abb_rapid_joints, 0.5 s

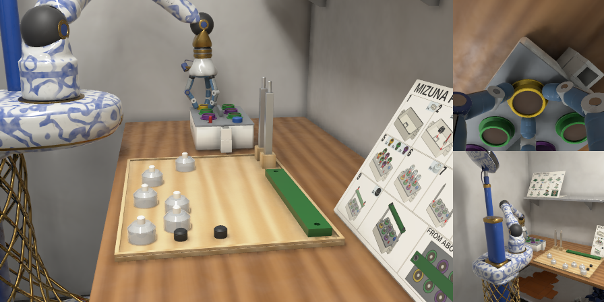R joints -66 55 -46 93 45 53 -3, 477 290 96, 2 -3 -100, 99 12 1, 38, tips 0 -27 147, 22 13 147, -24 14 147. Torso joints 585. Base. Camera 315 -1283 394, 14 95 -28, 99 -15 0
MoveAbsJ [-66.3,54.7,-46.0,92.7,44.9,52.7,-2.8], vmax, fine, tool0;
g_MoveTo 37.9;
Set_thumb [0.0,-26.9,146.5];
Set_index [22.2,13.3,146.7];
Set_middle [-24.5,13.9,146.7];
Set_torso [585.3];
Set_base [0.0,0.0,0.0];

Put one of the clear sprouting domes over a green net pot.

MoveAbsJ [-66.5,54.2,-46.3,92.6,44.4,53.3,-2.5], vmax, fine, tool0;
g_MoveTo 53.8;
Set_thumb [0.0,-34.9,146.5];
Set_index [30.0,17.9,146.7];
Set_middle [-29.8,17.2,146.7];
Set_base [0.1,0.2,0.0];
